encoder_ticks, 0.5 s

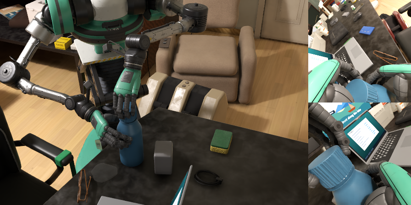R joints 30 49 -39 109 -153 20 -79, 582 -94 135, 32 88 -35, 94 -34 0, 78, tips 15 4 125, 21 97 126, 4 96 125, -13 95 122, -28 92 108. L joints 101 14 -84 78 75 -63 25, 579 -100 229, -1 1 -100, -74 67 1, 50, tips 15 -15 124, 20 -78 125, 4 -81 125, -13 -76 121, -28 -75 109. Torso joints 213. Camera 1552 -342 979, -76 27 -59, 36 93 -3
2395,2602,1600,3283,312,2274,1153,78,15,4,125,21,97,126,4,96,125,-13,95,122,-28,92,108,3192,2202,1093,2935,2903,1330,2335,50,15,-15,124,20,-78,125,4,-81,125,-13,-76,121,-28,-75,109,213

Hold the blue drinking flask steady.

2395,2603,1599,3283,313,2272,1152,63,16,43,119,21,75,127,5,82,124,-12,89,122,-28,92,108,3122,2142,1219,2727,3168,1239,1653,35,16,-54,112,20,-56,120,5,-68,122,-12,-70,120,-28,-75,109,213
